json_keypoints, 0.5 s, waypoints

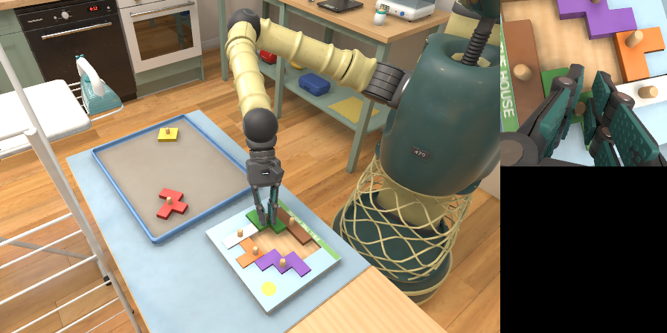R 748 -194 52, 33 40 -86, 77 -64 0, 13. Base. Camera 1201 143 732, -56 -49 -67, -66 75 0
{"arm": {"points": [708.7, -241.5, 154.7, 735.6, -183.3, 51.9, 760.6, -204.1, 51.8]}, "base": [0.0, 0.0, 0.000]}

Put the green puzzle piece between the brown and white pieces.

{"arm": {"points": [708.4, -242.3, 151.8, 730.4, -179.8, 49.2, 765.5, -209.1, 49.1]}, "base": [-0.1, 0.0, 0.000]}
